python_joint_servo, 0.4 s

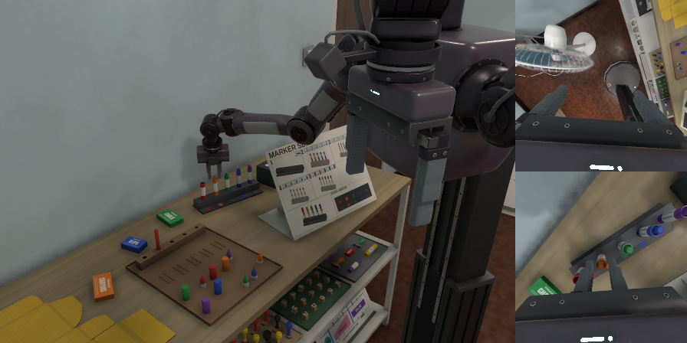R joints 9 35 46 52 -27 -74 77, 331 -720 917, -5 -20 -98, -98 22 1, 24. L joints -2 144 19 105 -84 55 119, 397 344 1416, 0 0 -100, 0 -100 0, 110. Torso joints 922. Base. Camera 670 701 1647, -30 -84 -44, -94 34 -1
right.servo_j([0.149, 0.604, 0.809, 0.902, -0.477, -1.298, 1.343])
right.gripper.move(0.024)
left.servo_j([-0.034, 2.515, 0.325, 1.832, -1.465, 0.966, 2.072])
left.gripper.move(0.110)
torso.move(0.922)
base.move(0.000, 0.000, 0.000)

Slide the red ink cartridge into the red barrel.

right.servo_j([0.143, 0.570, 0.852, 1.009, -0.534, -1.362, 1.330])
left.servo_j([-0.033, 2.514, 0.323, 1.832, -1.465, 0.965, 2.070])
